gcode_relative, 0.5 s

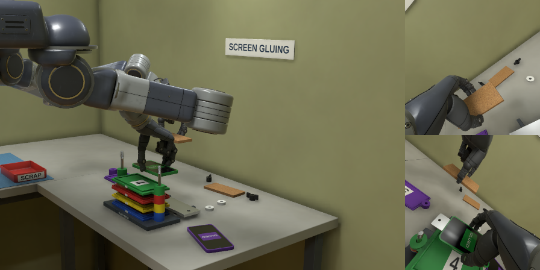R 426 -1 135, 0 2 -100, 100 2 0, 61, tips 13 5 125, 23 82 126, 6 82 125, -10 43 56, -22 42 51. L 567 121 182, 1 0 -100, -100 -3 -1, 52, tips 16 -12 124, 24 -79 126, 6 -79 125, -10 -43 56, -22 -41 51. Base. Camera -307 -1133 500, 61 77 -20, 79 -62 2

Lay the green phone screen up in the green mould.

T1 G91 G1 X-44.2 Y-0.2 Z-4.9 A0.0 B0.0 C0.0 S46.9
T2 G91 G1 X-28.2 Y17.9 Z22.1 A-0.1 B-0.2 C-1.3 S36.8
